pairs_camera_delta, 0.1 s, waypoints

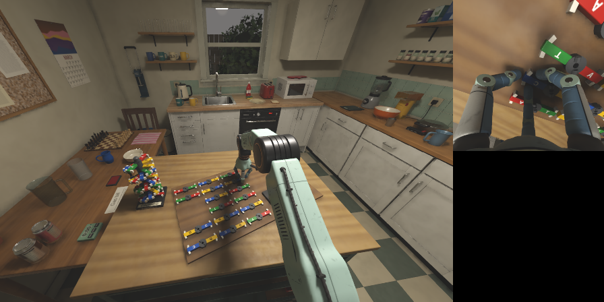R 96 157 900, 1 82 57, -91 24 -33, 29, tips 0 -22 146, 20 12 146, -20 11 146. Base. Head -25 35. Camera 1573, 0 -82 -57

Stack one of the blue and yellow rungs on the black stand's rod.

position x=+0 y=+4 z=+3 rotation rx=+0.1 ry=-0.2 rz=+0.2 grip=-10 thumb thumb_x=+0 thumb_y=+5 thumb_z=+0 index index_x=-4 index_y=-2 index_z=+0 middle middle_x=+4 middle_y=-2 middle_z=+0 | base forward=+0 left=+0 turn_left=+0.0 | head pan=+0.1 tilt=+0.0
